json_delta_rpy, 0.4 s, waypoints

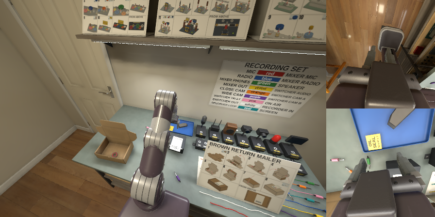R 85 -682 108, 1 -19 -98, -100 -4 0, 89. L 295 218 137, -1 0 -100, 0 -100 0, 30. Base. Head -72 40. Camera -33 -83 796, 24 -73 -64, -95 -31 0

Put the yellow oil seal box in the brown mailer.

{"right": {"position": {"x": 23.3, "y": -48.2, "z": -23.5}, "rotation": {"roll": -0.8, "pitch": -0.3, "yaw": -0.6}}, "left": {"position": {"x": 0.3, "y": -0.1, "z": -0.1}, "rotation": {"roll": -0.2, "pitch": -0.3, "yaw": 0.8}}, "base": {"forward": -0.2, "left": -0.3, "turn_left": 0.1}, "head": {"pan": 0.2, "tilt": 0.0}}
